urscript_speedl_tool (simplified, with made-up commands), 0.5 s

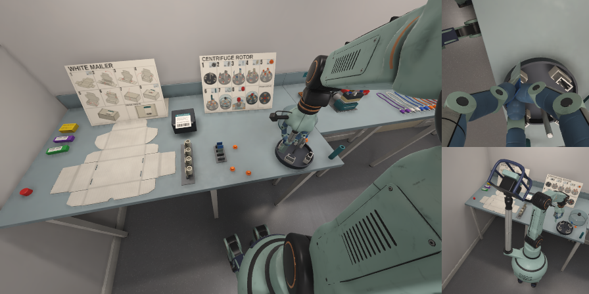R 252 428 351, -2 100 0, 50 1 87, 0, tips 0 -8 147, 6 4 146, -6 4 147. Base. Head -17 53. Camera 1477, 0 80 60, 100 0 0

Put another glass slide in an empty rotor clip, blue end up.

speedl(in_tool([-0.084, 0.044, 0.042, 0.00, 0.02, 0.27]), a=5)
rq_move(255)
set_thumb([0.000, 0.000, 0.000])
set_index([0.000, 0.000, 0.000])
set_middle([-0.002, -0.003, 0.000])
set_base([0.000, 0.000, 0.000])
set_head([0.00, 0.00])
